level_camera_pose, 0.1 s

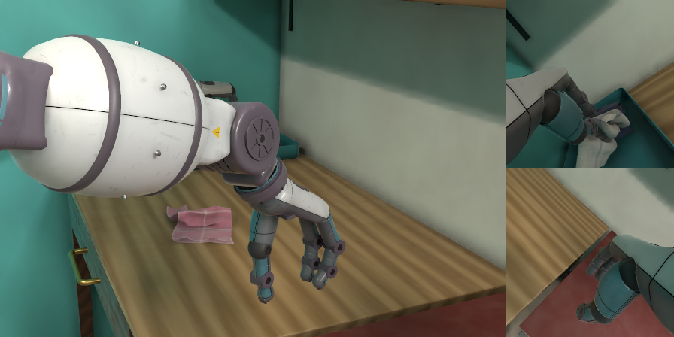R 55 405 774, -1 100 0, 79 1 62, 62, tips 21 17 154, 30 99 155, 6 99 154. L -52 437 1823, 42 88 24, -82 48 -32, 0, tips 20 -44 153, 31 -61 155, 4 -57 153. Base. Camera 543, 0 30 95, 100 -1 0
R514601443499600500579501562062t500500500i500500500m500500500 L487609706542588524418548468000t500500500i500500500m500500500 B500500500

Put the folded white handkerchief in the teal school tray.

R514601443500600499579501562062 L481616703547585525421553469000t506465485i497524488m503509495
